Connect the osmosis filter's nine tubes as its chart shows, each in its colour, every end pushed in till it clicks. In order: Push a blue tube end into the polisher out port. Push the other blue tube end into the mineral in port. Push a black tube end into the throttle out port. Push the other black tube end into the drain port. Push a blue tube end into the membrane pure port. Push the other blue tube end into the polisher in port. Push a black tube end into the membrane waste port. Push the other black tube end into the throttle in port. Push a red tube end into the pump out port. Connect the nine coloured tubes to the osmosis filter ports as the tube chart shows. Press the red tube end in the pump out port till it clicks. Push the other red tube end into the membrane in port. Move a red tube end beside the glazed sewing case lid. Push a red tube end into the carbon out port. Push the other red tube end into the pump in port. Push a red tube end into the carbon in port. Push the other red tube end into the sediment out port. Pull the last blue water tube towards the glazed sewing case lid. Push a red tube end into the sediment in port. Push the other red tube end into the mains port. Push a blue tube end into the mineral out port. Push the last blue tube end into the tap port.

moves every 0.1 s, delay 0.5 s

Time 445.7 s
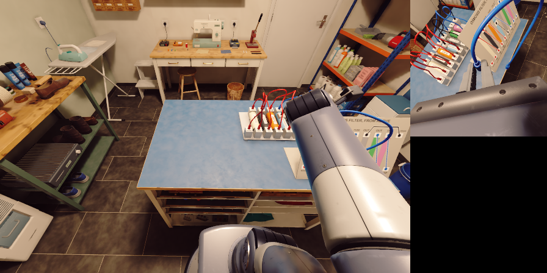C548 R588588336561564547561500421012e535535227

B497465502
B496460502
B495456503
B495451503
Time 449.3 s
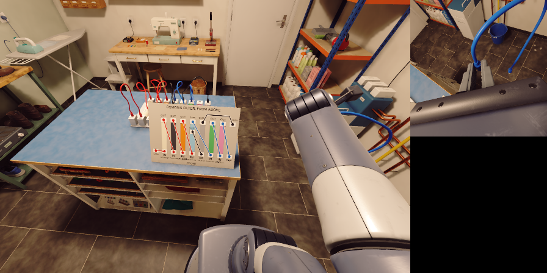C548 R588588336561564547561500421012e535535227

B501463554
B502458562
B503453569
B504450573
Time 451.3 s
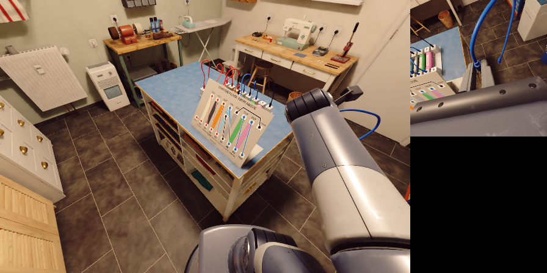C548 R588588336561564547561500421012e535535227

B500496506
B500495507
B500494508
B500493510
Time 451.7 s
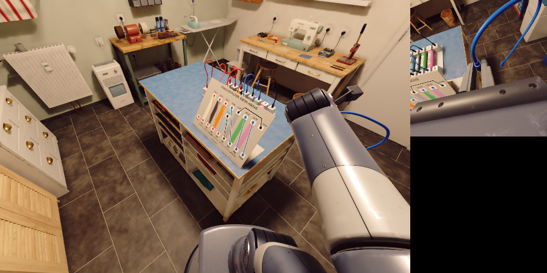C548 R588588336561564547561500421012e535535227

B500492511
B500492512
B501491513
B501491514
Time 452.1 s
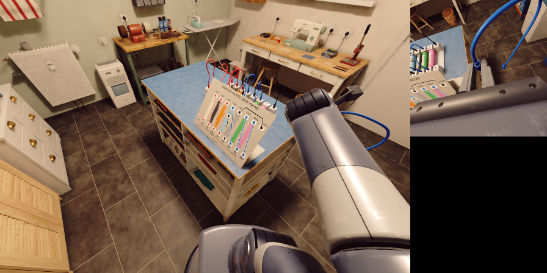C548 R588588336561564547561500421012e535535227

B500490515
B500490515
B500489515
B500489515
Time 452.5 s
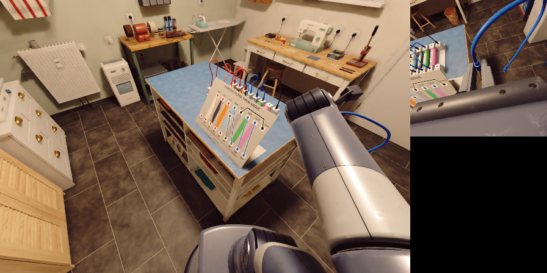C548 R588588336561564547561500421012e535535227

B500489516
B500490516
B500490515
B500490515
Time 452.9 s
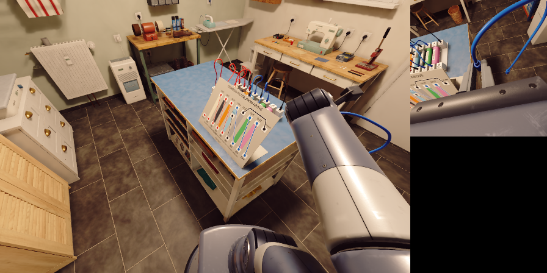C548 R588588336561564547561500421012e535535227

B500490514
B500490514
B500491513
B500492512
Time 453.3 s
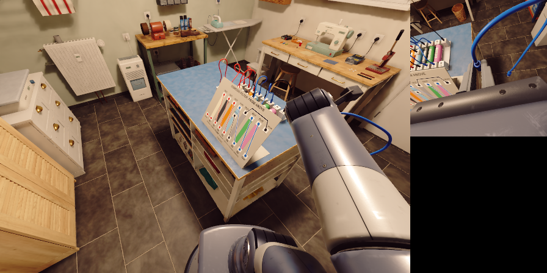C548 R588588336561564547561500421012e535535227

B500493511
B500493510
B500494508
B500495507
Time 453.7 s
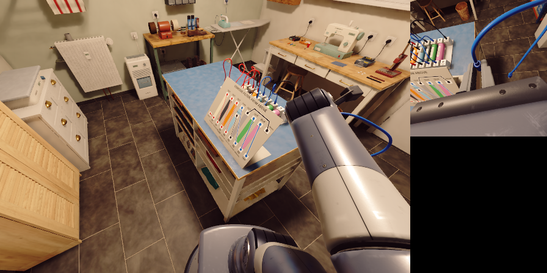C548 R588588336561564547561500421012e535535227

B500496506
B500497504
B500498503
hold
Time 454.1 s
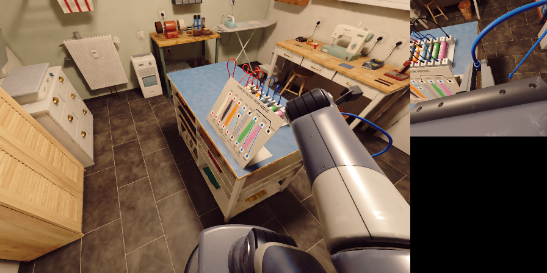C548 R588588336561564547561500421012e535535227

hold
hold
B500500501
B500499502
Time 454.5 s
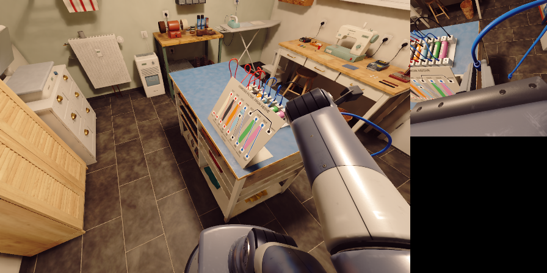C548 R588588336561564547561500421012e535535227

B500498502
B500498503
B500498504
B501497504
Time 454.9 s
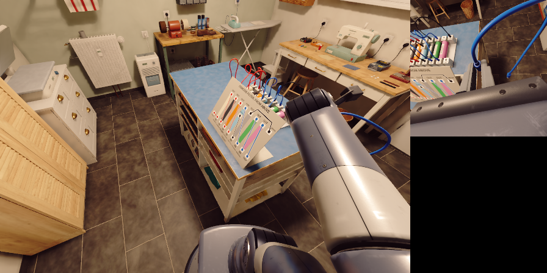C548 R588588336561564547561500421012e535535227

B501497504
B500497504
B499497505
B500496506
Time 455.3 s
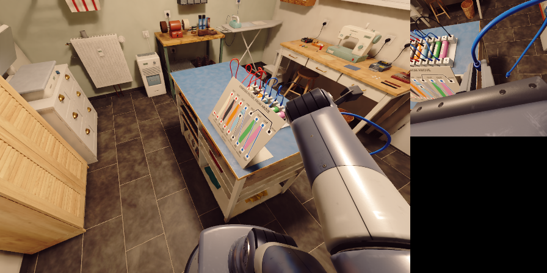C548 R588588336561564547561500421012e535535227

B500496506
B500496506
B500495507
B500495507
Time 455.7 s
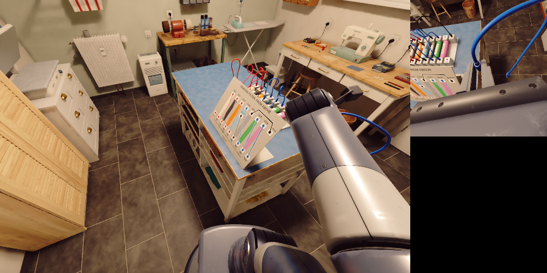C548 R588588336561564547561500421012e535535227

B500495507
B500495507
B500495507
B500495508
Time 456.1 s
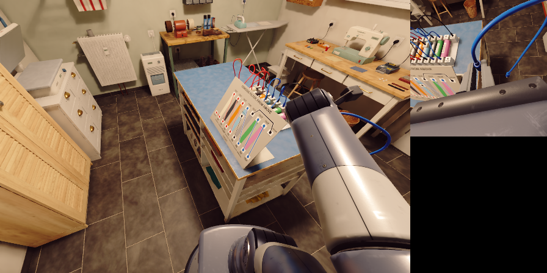C548 R588588336561564547561500421012e535535227

B500495508
B500494508
B500494508
B500495508
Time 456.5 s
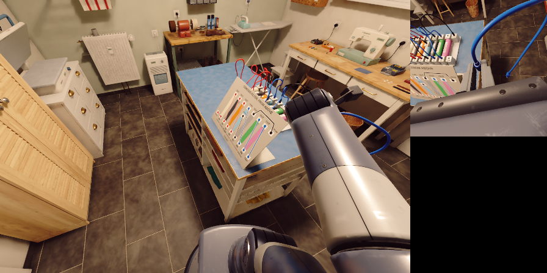C548 R588588336561564547561500421012e535535227

B500495508
B500495508
B500494508
B500494507
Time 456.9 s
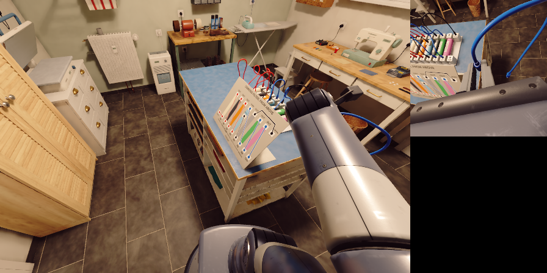C548 R588588336561564547561500421012e535535227

B500495507
B500496507
B500495507
B500495507
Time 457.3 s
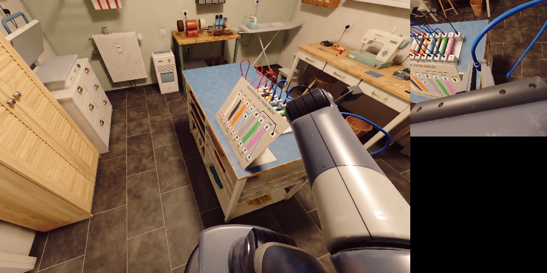C548 R588588336561564547561500421012e535535227

B500496507
B500496506
B500496506
B500496506
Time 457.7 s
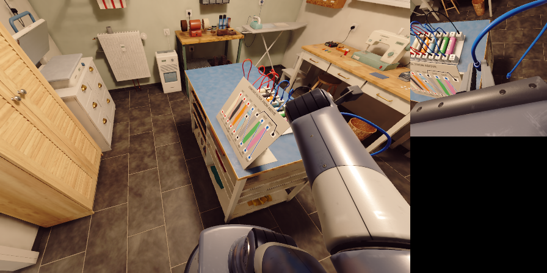C548 R588588336561564547561500421012e535535227

B500497505
B500497504
B500497504
B500497504
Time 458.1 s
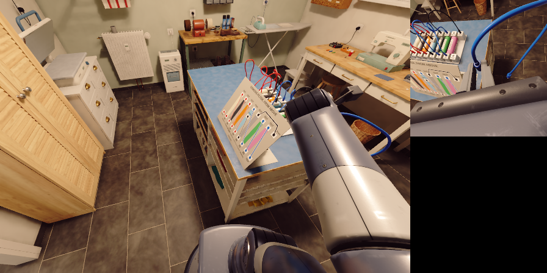C548 R588588336561564547561500421012e535535227

B500498503
B500498502
B500499502
B500499502
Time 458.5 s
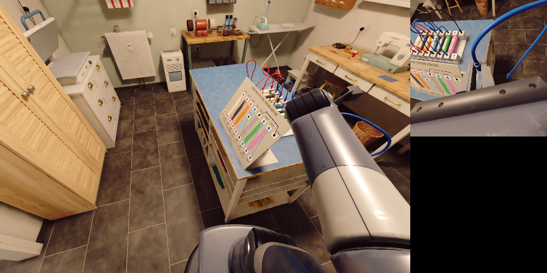C548 R588588336561564547561500421012e535535227

hold
hold
B500494508
B501483525
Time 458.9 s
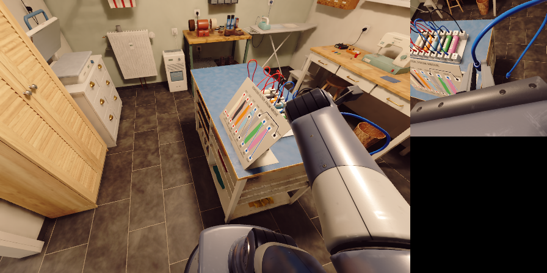C548 R588588336561564547561500421012e535535227

B501472541
B501467548
B501470544
B501479530
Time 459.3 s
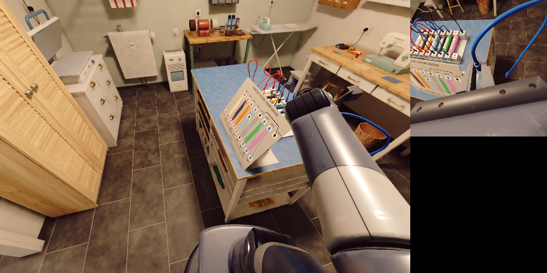C548 R588588336561564547561500421012e535535227

B501490513
B501491504
B501482504
B501469507
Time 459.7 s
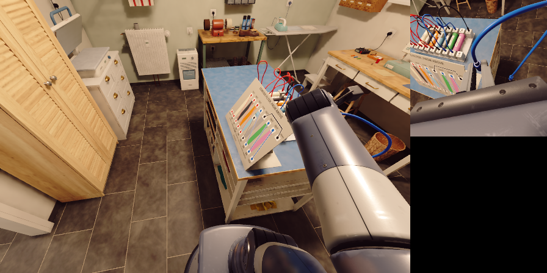C548 R588588336561564547561500421012e535535227

B502457510
B503448512
R502500501 B503442513
B503438515
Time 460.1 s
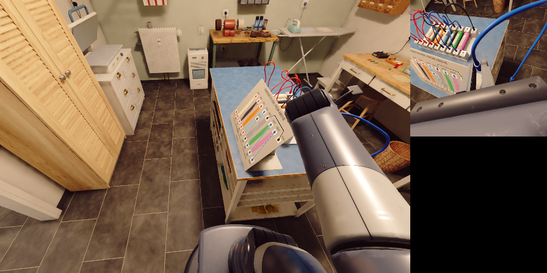C548 R588587336561564547561500421012e536535227

B504436515
B504436515
B504439515
B503445514
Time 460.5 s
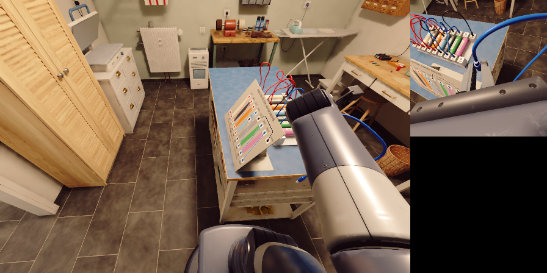C548 R588588336561564547561500421012e535535227

B503452511
B502460509
B501471507
B501484504
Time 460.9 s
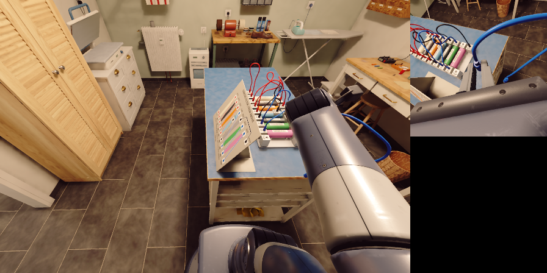C548 R588588336561564547561500421012e535535227

hold
hold
hold
hold
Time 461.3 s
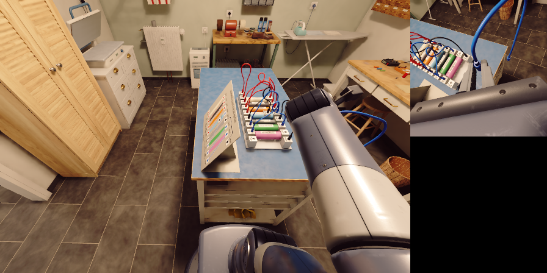C548 R588588336561564547561500421012e534535227

hold
hold
B501500500
B509501499
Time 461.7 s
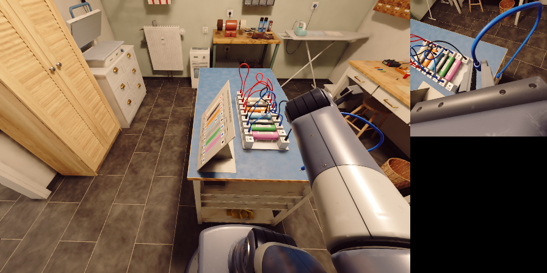C548 R588588336561564547561500421012e535535227

B521503496
B528505495
B524504496
B511502498
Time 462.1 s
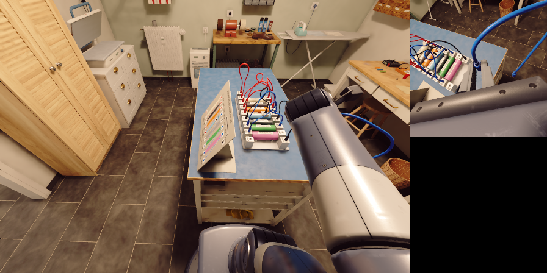C548 R588588336561564547561500421012e535535227

hold
hold
hold
hold
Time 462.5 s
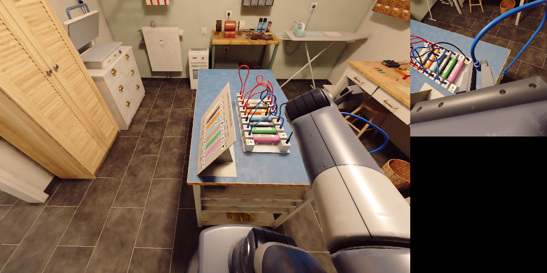C548 R588588336561564547561500421012e535535227

hold
hold
hold
hold
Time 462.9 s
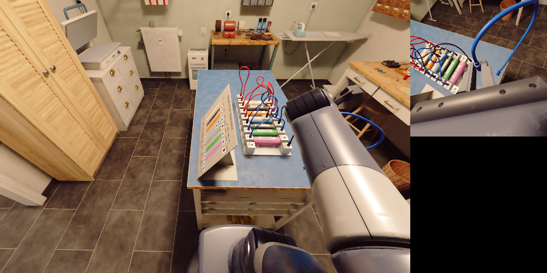C548 R588587336561564547561500421012e535535227

hold
hold
hold
hold
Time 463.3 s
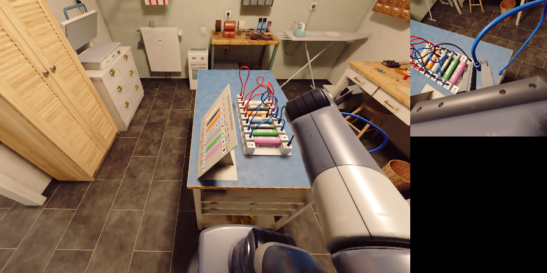C548 R588588336561564547561500421012e535535227

hold
hold
hold
hold
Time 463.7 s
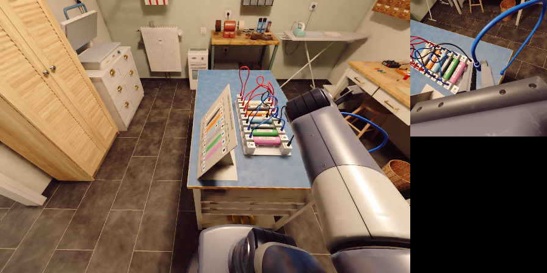C548 R588588336561564547561500421012e535535227

hold
hold
hold
hold
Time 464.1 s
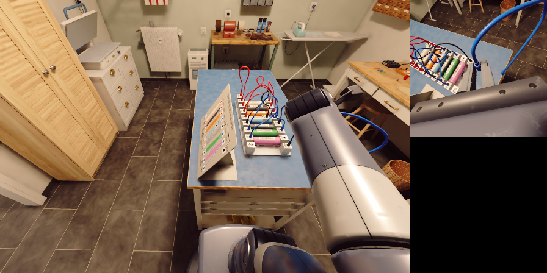C548 R588588336561564547561500421012e535535227

hold
hold
hold
R504499504501499498500
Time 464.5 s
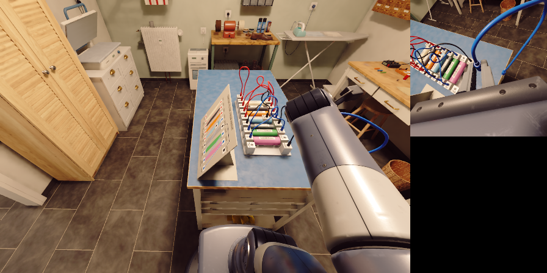C548 R588588336561564547561500421012e535535227

R509499509501498497500
R516499516502497494500
R522499522502496491500
R527499528502493489500
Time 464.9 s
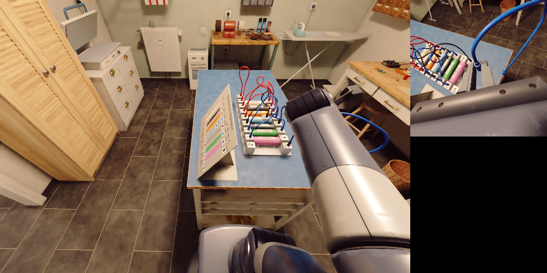C548 R588588336561564547561500421012e535535227

R530500532503491489500
R531502533503490490500
R531504533501489490500
R530506533500488491500
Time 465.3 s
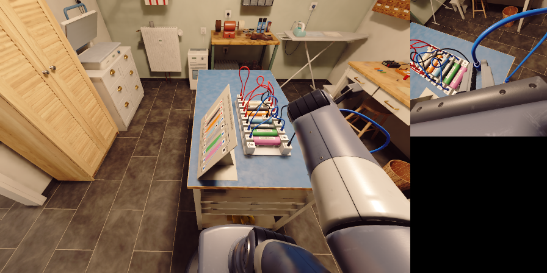C548 R593587341563559551564497423012e535533230

R529508533501487492500
R528512532500485494500
R526515531499485495500
R525519529499484496500
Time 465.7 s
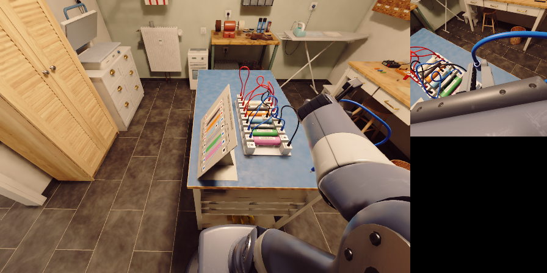C548 R605588355564547561573489432012e536530244

R523524527498484498500
R520528523497484500500
R516533520496485502500
R512538515496487503500
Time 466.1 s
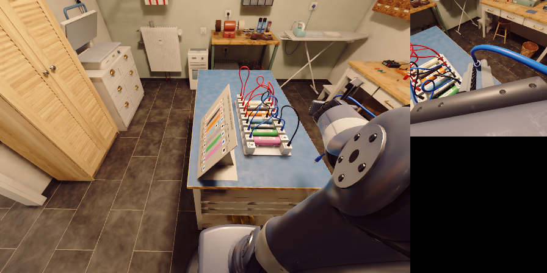C548 R617593369554541573584482448012e544529261

R508541510496488504500
R503542506495490505500
R498544504495491506500
R490542502495492506500
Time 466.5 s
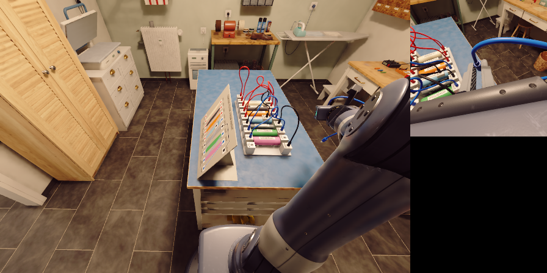C548 R626604380536543583593479470012e557532276

R483539501495492506500
R474533501495492506500
R467527502495492505500
R462520503496492504500
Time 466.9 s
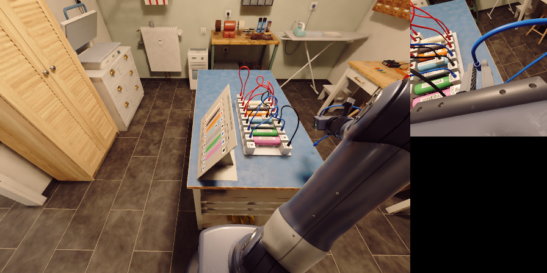C548 R629623385519551584598484488012e570538287

R461516503496493504500
R465513502497494503500
R472511501497495502500
R481509501498496502500
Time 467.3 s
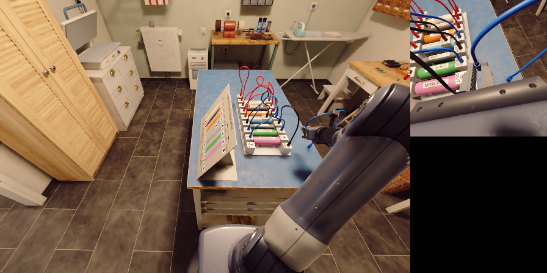C548 R620639385503558581600493501012e577544294

R490506500
R495503500
hold
hold
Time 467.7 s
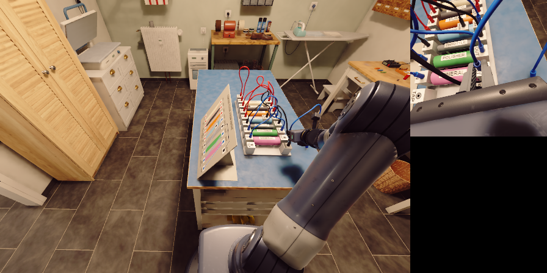C548 R605646386493563578599498511012e575544297

R499499499
hold
hold
hold
